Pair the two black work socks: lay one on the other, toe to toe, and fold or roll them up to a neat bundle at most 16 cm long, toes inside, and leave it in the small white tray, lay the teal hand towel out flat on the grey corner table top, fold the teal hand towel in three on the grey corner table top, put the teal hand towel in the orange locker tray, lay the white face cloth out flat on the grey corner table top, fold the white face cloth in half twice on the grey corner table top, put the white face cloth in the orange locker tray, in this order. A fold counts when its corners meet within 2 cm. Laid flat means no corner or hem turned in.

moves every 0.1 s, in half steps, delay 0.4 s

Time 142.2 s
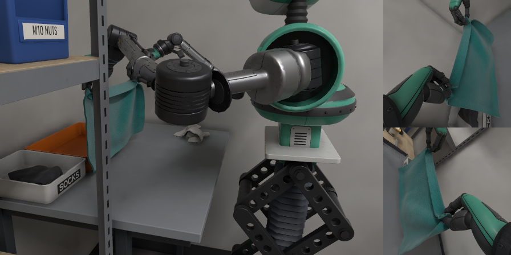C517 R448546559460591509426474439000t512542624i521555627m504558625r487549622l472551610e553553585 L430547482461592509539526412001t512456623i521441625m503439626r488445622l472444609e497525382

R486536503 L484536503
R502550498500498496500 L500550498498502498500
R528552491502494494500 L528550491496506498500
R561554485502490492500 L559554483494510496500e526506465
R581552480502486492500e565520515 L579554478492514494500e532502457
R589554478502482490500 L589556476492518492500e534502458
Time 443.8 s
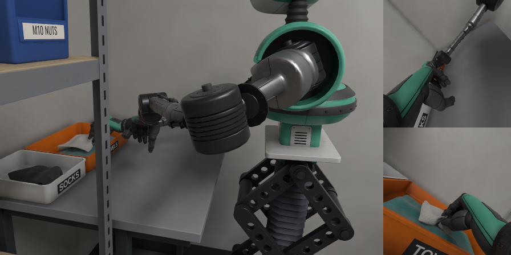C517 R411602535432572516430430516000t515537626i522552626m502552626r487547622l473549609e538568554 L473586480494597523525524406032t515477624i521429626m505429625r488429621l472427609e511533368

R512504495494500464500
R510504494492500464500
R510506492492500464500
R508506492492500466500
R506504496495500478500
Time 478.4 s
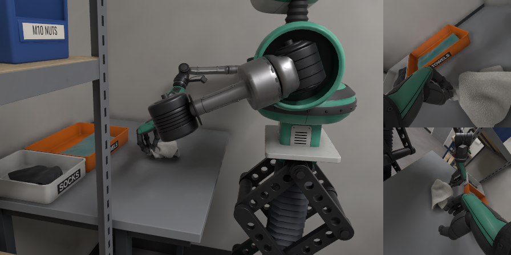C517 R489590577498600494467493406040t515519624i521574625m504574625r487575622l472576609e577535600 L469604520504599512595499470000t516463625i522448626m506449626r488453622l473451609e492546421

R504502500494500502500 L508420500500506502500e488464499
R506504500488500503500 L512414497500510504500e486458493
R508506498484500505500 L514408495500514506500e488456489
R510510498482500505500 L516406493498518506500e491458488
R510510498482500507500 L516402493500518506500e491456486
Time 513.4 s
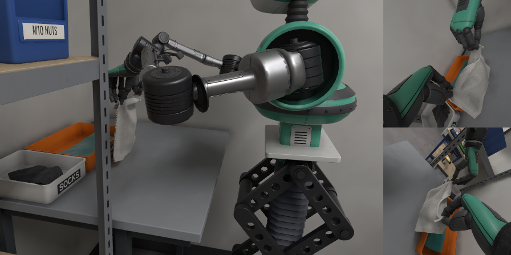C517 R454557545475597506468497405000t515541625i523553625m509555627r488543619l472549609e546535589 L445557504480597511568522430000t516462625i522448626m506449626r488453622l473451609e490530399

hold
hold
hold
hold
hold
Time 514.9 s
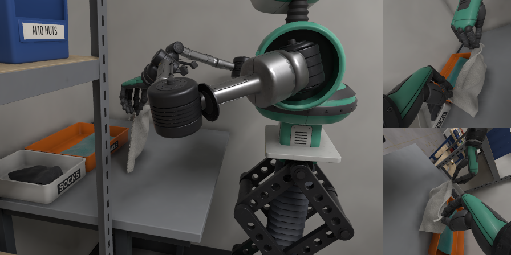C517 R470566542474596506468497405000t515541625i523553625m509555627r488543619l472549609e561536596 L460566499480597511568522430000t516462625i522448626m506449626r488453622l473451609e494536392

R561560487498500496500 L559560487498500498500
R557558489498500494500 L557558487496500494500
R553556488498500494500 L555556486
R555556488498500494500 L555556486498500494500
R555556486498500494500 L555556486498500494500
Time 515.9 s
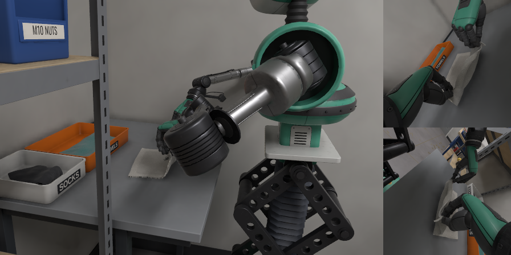C517 R501599535480598504468497405000t515541625i523553625m509555627r488543619l472549609e585533601 L492599491485598509569517429000t516462625i522448626m506449626r488453622l473451609e506552384

hold
hold
hold
hold
R502500502 Lt504462480i497524489m499511494l500499500
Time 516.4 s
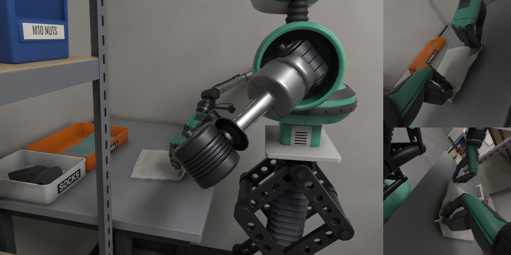C517 R510607533483598504467498405000t515541625i523553625m509555627r488543619l472549609e587533601 L500607489488599508569514429000t516462625i522448626m506449626r488453622l473451609e509554383

Rt503525488i497491495m496492495r499508502l498506501 L502500498t502474488i498512494m499502497r499493501l498493501
R504502504t500498498i499509500m496507498r498521504l498517502 L504500498t500500498i499492500m499488500r499484501l497483502
Rt500479500i499516500m498519499r499533503l500523500 L506502496t500518500i500480500m500477501r499476500l500476500
R504502504t501474501i499521501m498516499r500520501l502521499 L506500496t500523500i500481499m500481500r501482500l502478499
Rt500479501m498514500r502508499 L506500496i500483499m500486500r501491499
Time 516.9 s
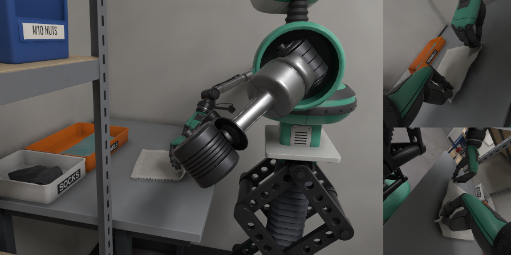C517 R510607533483598504467498405000t515541625i523554625m509555627r488543619l472550609e587533601 L500607489488599508569514429000t515462625i521448626m504449625r488453622l473451609e509554383

R504502504t500492500i500507500m499506500r501505499l501506499 L504500498t500508500i500492499m500494500r501493499
Rt500499500 L504500498t500502500i500497500
R504502504 L504500498r500496500
L506500496t500499500i500501500
R504502504
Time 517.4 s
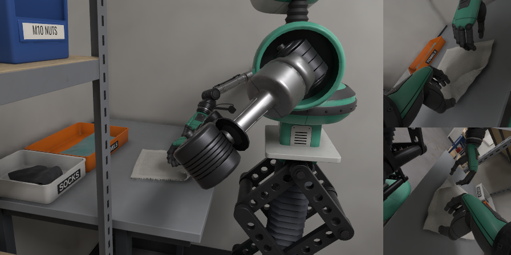C517 R511608534483598504467498405044t515517625i521576626m504575625r488572622l472577610e588532601 L502607489488599508569514429043t515482624i521424625m504425625r488428622l473422610e509555382

L506500498
R504502504 L506500498
R502498504 L506498498
R502482504 L508484496
R500462502 L512466495
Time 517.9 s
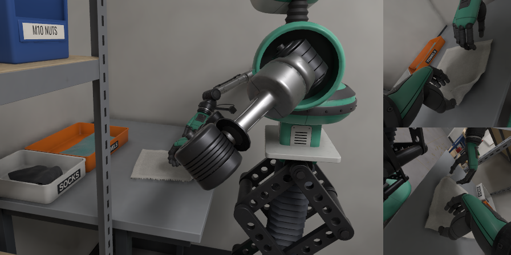C517 R512608535483598504467498406045t515517625i521577625m504577625r487577622l472578609e589531601 L503607488488599508569514429044t515483624i521424625m504423625r488423622l473421610e510555382

R494446506498504500500 L508450490502498498500
R484442509498510496500 L498446490502496496500
R471450513498522492500 L484456489500490492500
R459464514497532488500 L472466489500484490500
R451474518495538486500 L463472484501482488500
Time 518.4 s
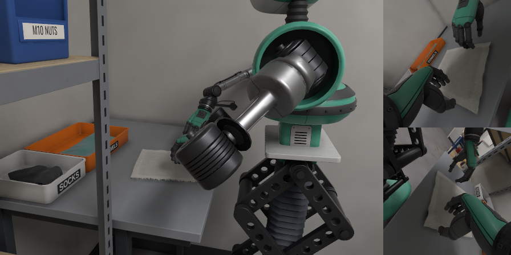C517 R512604536483598504467498406045t515517625i521577625m504577625r487577622l472578609e590528601 L505603487488599508569514429044t515483624i521424625m504423625r488423622l473421610e510554381

R449476520495538484500 L459474484503482486500e490472490
R449476520497538484500 L455476484503480486500
R449478520497538486500 L457478484503480488500
R447478520497538486500e462520494 L457478484501482488500
R451480518497538486500e462516494 L457480484501482488500
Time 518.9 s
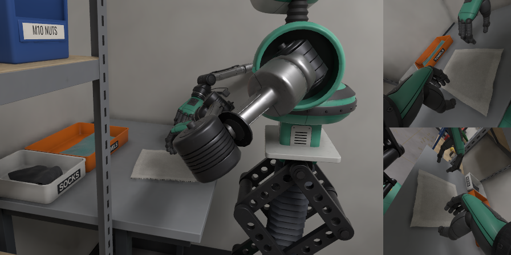C517 R503594540493600504446500416045t515517625i521577625m504577625r487577622l472578609e588528601 L500593484495600509578509438044t515483624i521424625m504423625r488423622l473421610e509550379

R461484512494538492500 L462486488502480492500
R476492509494540500500 L472492491502480496500
R486496507496540504500 L480496493500480498500
R490496506496540506500 L482496493500478500500
R490498504494540506500 L482498495500478500500
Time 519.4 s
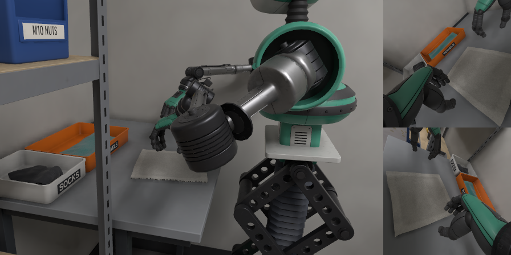C517 R491588545507600500421506438045t515517625i521577625m504577625r487577622l472578609e579533600 L489588480505599510588500452044t515483624i521424625m504423625r488423622l473421610e507544377

R490500504494542506500 L482498495500478500500
R490500504494542506500 L482500493500480500500
R490500504494540506500 L482500493500480502500
R490498504494540504500 L480500493498478502500
R490500504496538504500 L482500495500480500500
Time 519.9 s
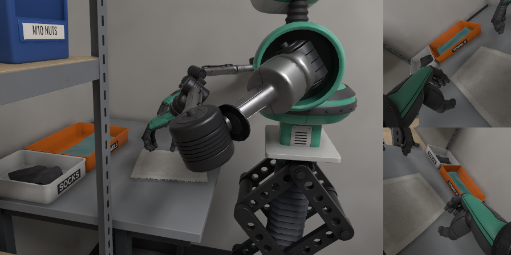C517 R487587546503600492404500473045t515517625i521577625m504577625r487577622l472578609e581533600 L483587478504599512596499471044t515483624i521424625m504423625r488423622l473421610e506545379

R494500502498524504500 L488498497500488500500
R498500500498510502500
hold
hold
R513506485500496500500 L531504517500496500500
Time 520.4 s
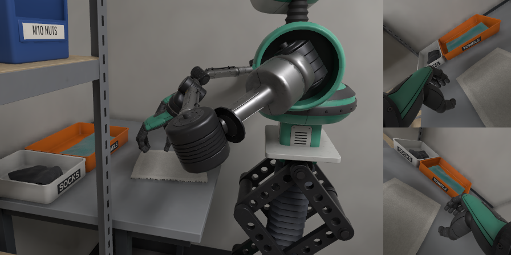C517 R484587547496599488400496504045t515517625i521577625m504577625r488577622l472578609e581535600 L479587477502599512599500486044t515483624i521424625m504423625r488423622l473421610e505547381

R528512467500494500500 L560508537500494500500e484526547
R536516460500492500500 L578508548500492500500e481534563
R534514464500492500500 L570506545500492500500
R521510477 L547504528
R509502488 L520502511
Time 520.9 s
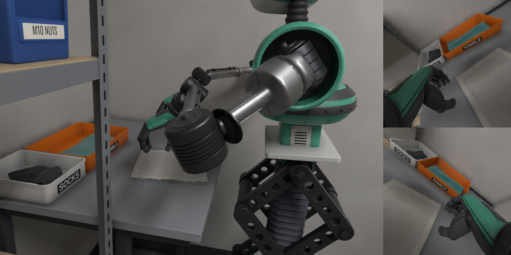C517 R486588545496599488400496504045t515517625i521577625m504577625r487577622l472578609e581535600 L482588479502599512599500489044t515483624i521424625m504423625r488423622l473421610e504548383

hold
hold
R496530500500498500500 L492536504500498500500
R492562502502496500500 L484570507500496500500
R490580500500494500500 L482592507500494500500
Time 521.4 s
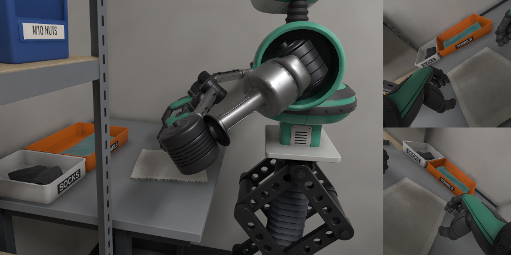C517 R491591538496599487400496500045t515517625i521577625m504577625r488577622l472578609e582536600 L494589486501599512600500493044t515483624i521424625m504423625r488423622l473421610e502554395

R490574500500494500500 L482586507500494500500e512520505
R494562500500496500500 L488570503
R498548500 L494550502
R500540500 L500542500
R502538500 L500536500
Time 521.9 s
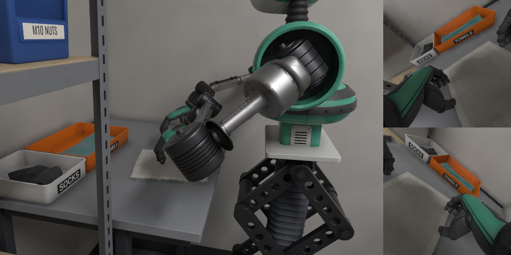C517 R489602538497599487400496497045t515517625i521577625m504577625r488577622l472578609e581541598 L491603488501599512600499496044t515483624i521424625m504423625r488423622l473421610e504558395

R502524500e496504498 L502524500
R500508500
R500506500
Rm500499500 L500506500
Rt500504500i500497500m500497500r500497500l500497500 Lt500498500i500503500m500502500r500503500l500501500
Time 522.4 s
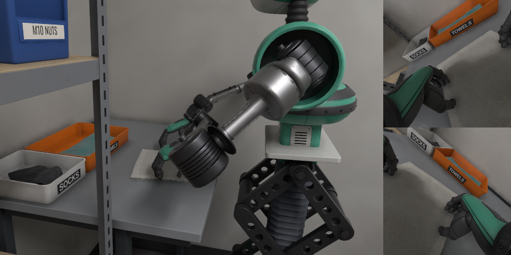C517 R489614538497599487400496496045t515517625i521577625m504577625r487577622l472578609e580546596 L490615488501599512600500497044t515483624i521424625m504424625r488423622l473421610e506561396

Rt500506500i500495500m500495500r500495500l500495500 Lt500495500i500505500m500504500r500505500l500504500
Ri500495500m500495500r500495500l500495500 Lr500505500
Rt500505500i500495500m500495500r500494500l500495500 Li500505500m500504501r500505500l500504500
Rt500505500i500495500m500495500r500494500l500495500 Lt500496500i500505500m500504501r500505500l500504500
Rt500505500i500495500m500495500r500494500l500495500 Li500505500m500504501r500505500l500504500
Rt500505500i500495500m500495500r500494500l500495500 Lt500496500i500505500m500504500r500505500l500504500
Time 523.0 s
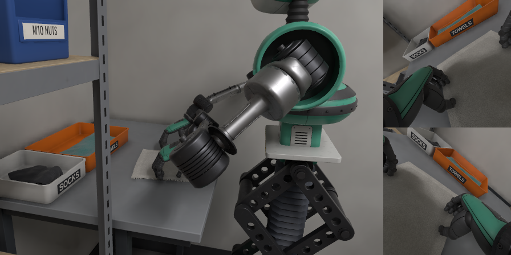C517 R489614538497599487400496496037t515520625i521572625m504573625r488573622l472574609e580546596 L490615488500599512600500497037t515480624i521428625m504426625r488428622l473425610e506561396

Rt500506500i500495500m500495500r500494500l500495500 Lt500496500i500505500m500504500r500505500l500505500
Rt499506500i500495500m500495500r500494500l500495500 Lt500495500i500506500m500504501r500505500l500505500
Rt499507499i500495500m500496500r500494500l500495500 Lt500495500i500506500m500504501r500505500l500506500
Rt499507499i500494500m500496500r500494500l500495500 Lt499494500i500507500m500504501r500505500l500506500
Ri500494500m500496501r500494499l500495500 Lt499494500i500508499m500505500r500505500l500506500
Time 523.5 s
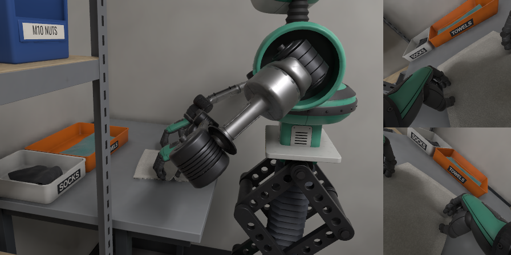C517 R489614538497599487400496496026t516524625i521565625m504566625r488564622l472567609e580546596 L490615488500599512600500497029t515477624i521434626m504432625r488435622l473430610e506561396

Rt500505500i500494500m500496501r500494499l500495500 Lt499494500i500508499m500505500r500505500l500506500
Ri500494499m500496500r500494500l500495500 Lt500494499i500507499m500504500r500505500l500506500
Rt500505500i500493499m500495500r500495500l500494500 Lt500493500i500506500m500504501r500505500l500506500
Rt500506500m500495500r500495500l501494500 Li500506500m500504501r500505500l500506500
Rt500507499i500495499m500495500l501495500 Lt500493499i500507498m500504500r500505500l500506500
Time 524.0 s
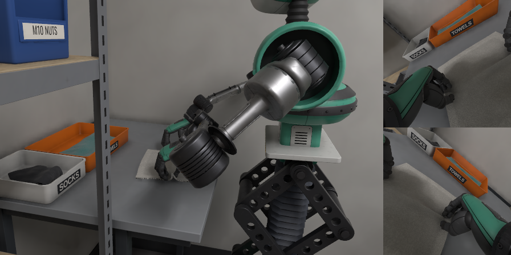C517 R489614538496599487400496496011t515531624i521557626m504559625r487555622l472559609e580546596 L490615488500599512600500497015t515471625i521442626m504439625r488443622l472440610e506561396

Rt500503499i499495499m500495500 Lt500496499m500505500r500505500l500505499
Rt500511497m500498499 Lm500505500
Rt502526491i498488495m500495497 Lm500505500
Rt504538482i498482491m500492495 Lt500494499i500502500m500501500
Rt505541479i498479489m501490495r500499500 Lt501480494i499508497m500503498
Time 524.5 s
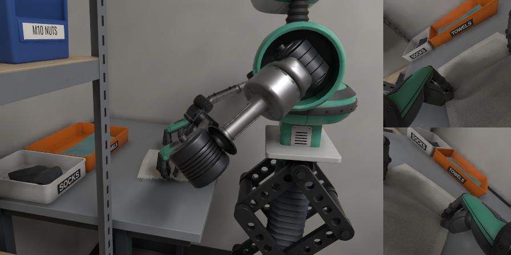C517 R489614538496599487400496496004t515533626i522552626m504554626r487548622l473550609e580546596 L490615488501599512600500497004t515467625i522451625m504445625r488451622l472449610e506561396

Ri498478489m501490495 Lt503467487i497515493m500507496
Lt505458479i496521489m500510495
hold
Lm501510495
hold
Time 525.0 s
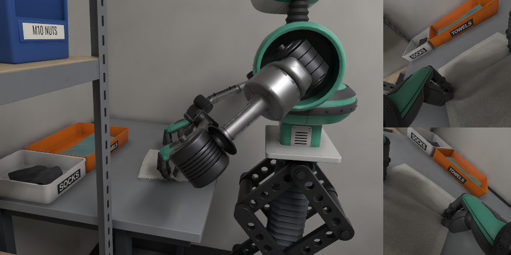C517 R489614538496599487400496496000t516537625i521552626m505553625r487547622l473549609e580546596 L490615488501599512600500497001t515466625i522452625m504448625r488453622l472451609e506561396

hold
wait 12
L498496496t506471485i498512494m502508496r499497500l499497501
L498486496t503490495i500496500m501495499r499489501l497488502
L498480498t502516501i501477502m501482500r499471502l499477502
L500482500t502528502i502468502m501479499r500475500l501476500
